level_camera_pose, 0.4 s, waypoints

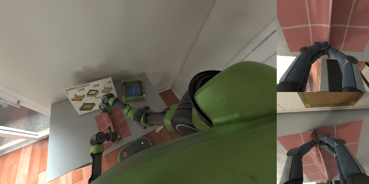R -305 891 346, 2 100 1, 92 -2 39, 0, tips 0 -19 143, 12 -6 144, -12 -6 144. L -199 889 93, -2 100 0, 92 2 39, 0, tips 0 18 143, 12 5 144, -12 6 144. Base. Camera 1726, 0 84 54, 100 0 0
R424723337502600501592498539000t500500500i500500500m500500500 L450722273498600500592502539000t500500500i500500500m500500500 B500500500

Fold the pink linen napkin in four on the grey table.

R423720337502600501592498538000t500509497i500495497m500495497 L451720273498600499592502539000t500490497i500506496m500506497
